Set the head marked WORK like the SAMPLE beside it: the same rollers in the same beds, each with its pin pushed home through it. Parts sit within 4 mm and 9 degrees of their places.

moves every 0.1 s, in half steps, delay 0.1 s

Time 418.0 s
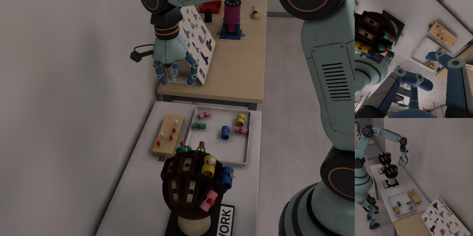C542 R489633434508600498519500598058t500528602i535521646m464521646e548546380

R526574568500498496500
R526576568500498496500
R525576567500498496500
R525574567500498496500
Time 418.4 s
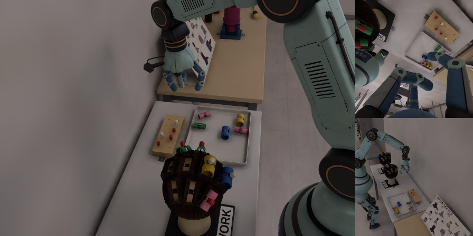C542 R495650449512599497518500598058t500528602i535521646m464521646e542552391

R526574565502498497500
R526576565502498497500
R526576565500498496500
R525576562500498496500
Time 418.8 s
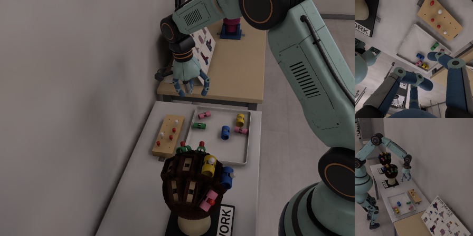C542 R501667463515599497516500599058t500528602i535521646m464521646e538562404

R525578562500500496500
R525578562500500496500
R524580560502498497500
R525582555501498498500
